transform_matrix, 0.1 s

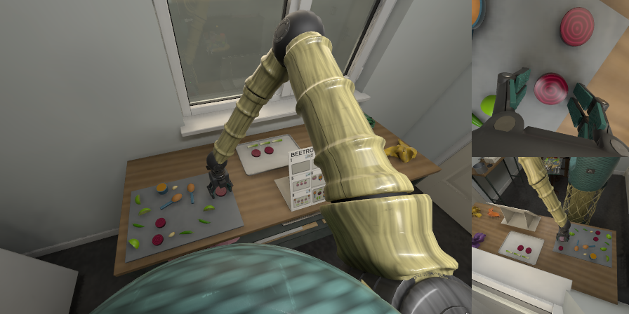R 613 -71 27, 0 0 -100, 19 -98 0, 80. Base. Head -15 48. Camera 127 -21 816, 65 -17 -74, -26 -97 0
matrix: 0.982 0.189 -0.004 0.613 0.189 -0.982 0.000 -0.071 -0.004 -0.001 -1.000 0.027; gripper: 0.080
base: 0.000 0.000 0.000
head: -0.261 0.838

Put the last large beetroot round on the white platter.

matrix: 0.982 0.190 -0.005 0.613 0.190 -0.982 -0.005 -0.071 -0.006 0.004 -1.000 0.027
